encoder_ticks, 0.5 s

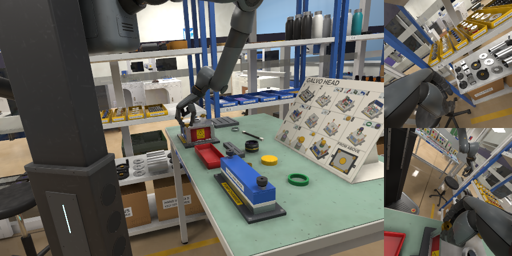R joints 64 70 -119 101 -28 23 63, 371 -175 108, 1 0 -100, -14 99 -1, 17, tips 16 29 124, 25 62 124, 6 63 124, -14 43 57. L joints -39 49 -24 121 -19 -59 96, 300 375 89, 0 -1 -100, -71 -70 1, 12, tips 16 -32 123, 25 -61 124, 6 -61 125, -13 -40 67. Torso joints 860. Base. Camera -588 -522 377, 91 31 -28, 30 -95 -8
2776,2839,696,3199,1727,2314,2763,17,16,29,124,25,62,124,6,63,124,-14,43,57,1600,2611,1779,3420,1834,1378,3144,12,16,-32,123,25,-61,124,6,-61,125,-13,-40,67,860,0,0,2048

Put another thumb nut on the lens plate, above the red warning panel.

2440,2913,939,3420,1826,1697,3071,2,19,46,119,24,55,122,6,57,122,-13,43,57,1602,2611,1778,3419,1835,1377,3143,12,16,-32,123,25,-61,124,6,-61,124,-13,-40,67,860,0,0,2049
